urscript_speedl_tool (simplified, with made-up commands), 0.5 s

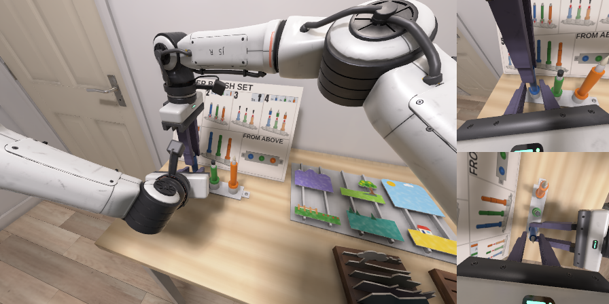R -103 304 371, 0 100 0, -24 0 -97, 33. L -103 359 364, 3 54 84, 100 0 -4, 36. Base. Head -12 38. Camera 1270, 0 62 79, 100 0 0

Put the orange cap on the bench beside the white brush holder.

right: speedl(in_tool([0.001, -0.001, -0.091, 0.00, 0.00, -0.03]), a=5)
right: rq_move(190)
left: speedl(in_tool([0.000, -0.001, -0.053, 0.00, 0.00, 0.00]), a=5)
left: rq_move(184)
set_base([0.000, 0.000, 0.000])
set_head([0.00, 0.00])
